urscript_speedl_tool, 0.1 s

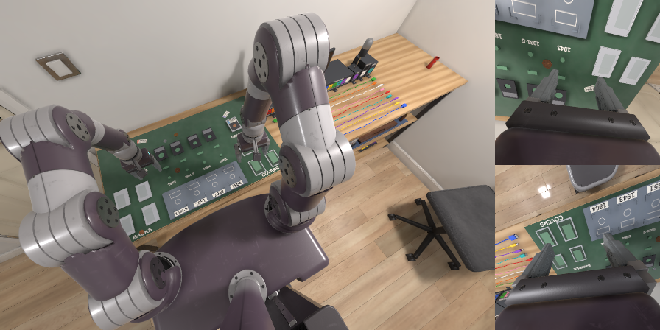R 16 648 369, -1 100 -1, -94 -1 -33, 94. L -405 721 330, 1 100 0, -89 0 -46, 70. Base. Head -27 63. Camera 1652, 0 89 45, 100 0 0

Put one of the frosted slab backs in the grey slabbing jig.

speedl(in_tool([-0.060, -0.169, 0.182, 0.07, 0.00, 0.54]), a=5) # right
rq_move(0) # right
speedl(in_tool([0.017, 0.162, 0.173, 0.00, 0.00, 0.00]), a=5) # left
rq_move(65) # left
set_base([0.000, 0.000, 0.00])
set_head([0.00, 0.00])
